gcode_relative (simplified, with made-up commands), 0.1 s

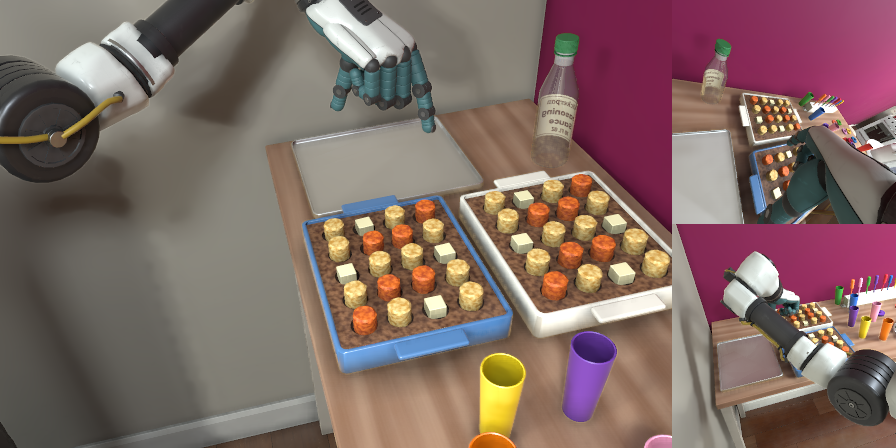R 648 -288 152, -1 0 -100, 24 -97 -1, 72, tips 15 -12 123, 15 105 123, 6 44 74, -10 40 66, -22 39 60. Base. Camera 201 -731 487, 50 61 -61, 73 -68 -8

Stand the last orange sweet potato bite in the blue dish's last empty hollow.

G91 G1 X0.9 Y1.0 Z0.3
